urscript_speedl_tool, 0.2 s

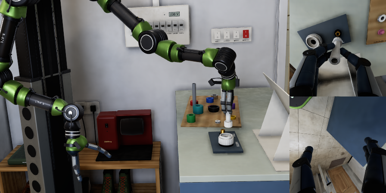R -244 668 1456, 55 84 -4, 78 -50 38, 126, tips 0 -75 146, 12 74 147, -12 74 147. L 327 489 1565, -1 100 0, 44 0 90, 9, tips 0 12 145, 12 -15 146, -12 -14 146. Base. Camera 1500, -1 26 97, 100 5 0

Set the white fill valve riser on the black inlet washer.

speedl(in_tool([0.010, -0.006, -0.013, -0.01, -0.01, 0.00]), a=5) # right
rq_move(0) # right
set_thumb([0.000, 0.000, 0.000]) # right
set_index([0.000, 0.000, 0.000]) # right
set_middle([0.000, 0.000, 0.000]) # right
speedl(in_tool([0.020, 0.001, -0.015, 0.00, -0.01, 0.00]), a=5) # left
rq_move(255) # left
set_thumb([0.000, 0.000, 0.000]) # left
set_index([0.000, 0.000, 0.000]) # left
set_middle([0.000, 0.000, 0.000]) # left
set_base([-0.004, -0.001, 0.00])
